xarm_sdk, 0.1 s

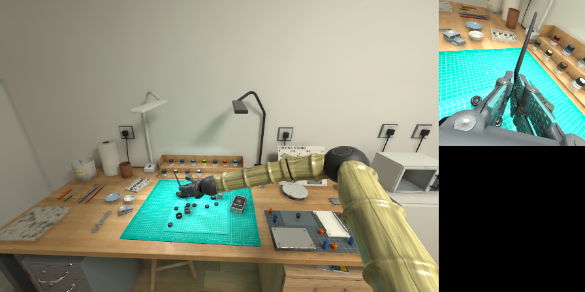R 907 49 87, 64 57 -51, 67 -74 1, 7. Base. Camera 142 -15 645, 91 -15 -38, -16 -99 0
arm.set_servo_cartesian([906.9, 49.3, 87.4, 179.0, -59.2, 42.8])
arm.set_gripper_position(52)
base.move(0.0, 0.0, 0.0)

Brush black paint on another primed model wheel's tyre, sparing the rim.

arm.set_servo_cartesian([907.1, 48.8, 88.5, 179.1, -59.2, 42.7])
arm.set_gripper_position(0)
